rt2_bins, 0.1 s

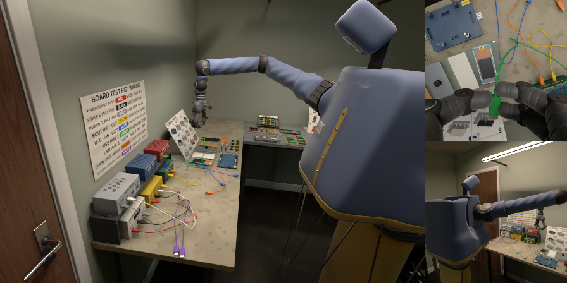R 675 -558 279, 1 0 -100, 47 88 1, 5, tips 0 -16 159, 15 8 161, -15 14 160. Base. Camera 531 771 739, 4 -92 -38, -100 -6 5

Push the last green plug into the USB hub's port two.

0 128 133 144 128 128 128 255 128 129 128 128 127 127 128 127 128 128 128 128
